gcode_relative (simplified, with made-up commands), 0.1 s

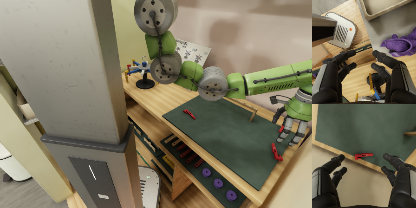R 45 -694 127, 0 0 -100, 96 -27 0, 92, tips 18 -54 147, 18 54 146, -18 53 147, -18 -54 147. L 337 170 158, 2 -5 -100, 91 41 0, 39, tips 18 27 147, 18 -27 146, -18 -27 147, -18 27 146. Base. Camera -433 -276 558, 79 12 -60, 16 -99 0

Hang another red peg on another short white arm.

T1 G91 G1 X0.0 Y1.0 Z-4.5 A0.0 B0.0 C0.0 S91.9
T2 G91 G1 X0.0 Y0.0 Z0.0 A0.0 B0.0 C0.0 S38.9
